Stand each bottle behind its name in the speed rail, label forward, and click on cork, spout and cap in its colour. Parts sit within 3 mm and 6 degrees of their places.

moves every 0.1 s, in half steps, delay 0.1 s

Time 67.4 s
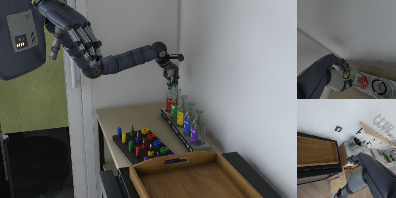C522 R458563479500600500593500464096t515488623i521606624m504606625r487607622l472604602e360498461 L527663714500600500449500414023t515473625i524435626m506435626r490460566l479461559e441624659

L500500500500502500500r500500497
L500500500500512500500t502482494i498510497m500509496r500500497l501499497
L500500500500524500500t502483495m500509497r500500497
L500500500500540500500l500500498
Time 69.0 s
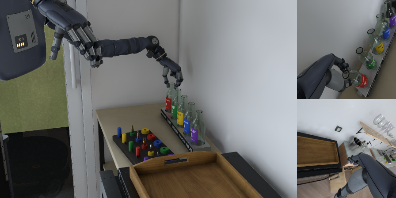C522 R458563479500600500593500464096t515488623i521606624m504606625r487607622l472604602e360499461 L527663714500600500404500529020t515471624i524436625m506436625r490458556l478459551e439608682

hold
hold
L500498500
hold
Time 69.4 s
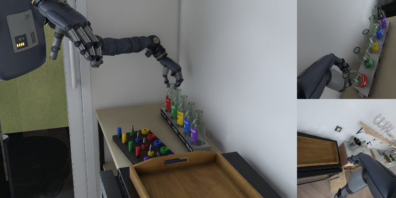C522 R457563479500600500593500464096t515488623i521606624m504606625r487607622l472604602e360498461 L527663714500600500407500536020t515471624i524436625m506436625r490457556l478459551e441607682

hold
hold
L502498499
hold
hold
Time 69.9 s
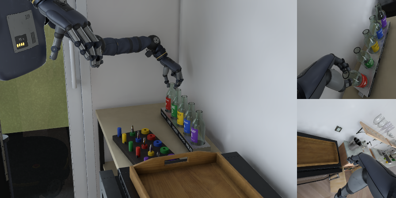C522 R458563479500600500593500464096t515488623i521606624m504606625r487607622l472604602e360498461 L527663714500600500407500536020t515471624i524436625m506436625r490457556l478459551e441606682

hold
L498500501t500491498i499505499m500504499
Lt500501500i500501500m500501500
L500500500t500501500i500499500m500499500
L500496500
L500480500t500500499i500498500m500498500
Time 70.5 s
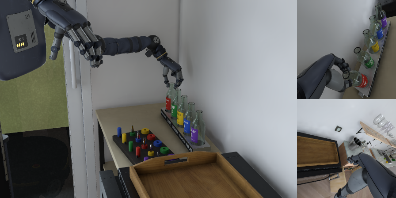C522 R457563479500600500593500464096t515488623i521606624m504606625r487607622l472604602e360498461 L527663714500600500407500536023t515473625i524436626m506436626r490457556l478459551e441606682

L499462498t500502500i500497500m500497500
L496446493500498500500t500511500i500489500m500489500r500502504l500500502
L488444483t500511500i500488500m500488500r500501503l500501503
L476468459498496501500r500502507l501502506e460528492
